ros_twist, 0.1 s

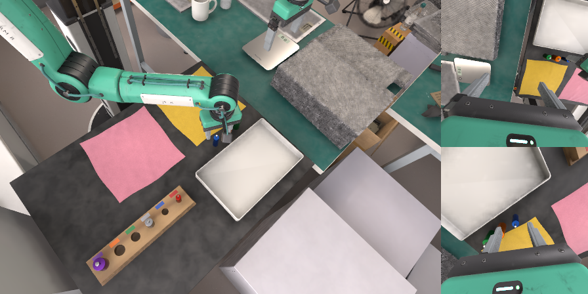R 529 58 91, 0 1 -100, -42 -91 -1, 56. L 485 328 290, 0 0 -100, 0 -100 0, 110. Base. Camera 775 -247 819, -25 34 -90, 68 73 9

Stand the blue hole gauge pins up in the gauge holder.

right_twist: {linear: {x: -0.021, y: 0.002, z: -0.091}, angular: {x: 0.00, y: 0.00, z: 0.00}}
right_gripper: {position: 0.056}
left_twist: {linear: {x: 0.000, y: 0.000, z: 0.000}, angular: {x: 0.00, y: 0.00, z: 0.00}}
left_gripper: {position: 0.110}
cmd_vel: {linear: {x: 0.000, y: 0.000}, angular: {z: 0.00}}
